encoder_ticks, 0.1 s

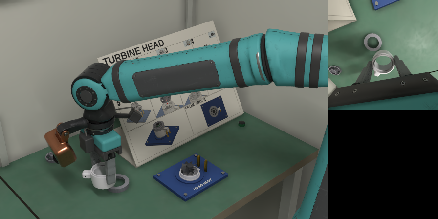R joints -11 -12 120 0 72 -54, 511 89 79, 0 0 -100, -91 42 0, 58. Camera -79 820 787, 43 -75 -50, -87 -50 -1
1920,1914,3412,2047,2867,1432,58

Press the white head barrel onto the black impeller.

1899,1872,3444,2048,2877,1691,50
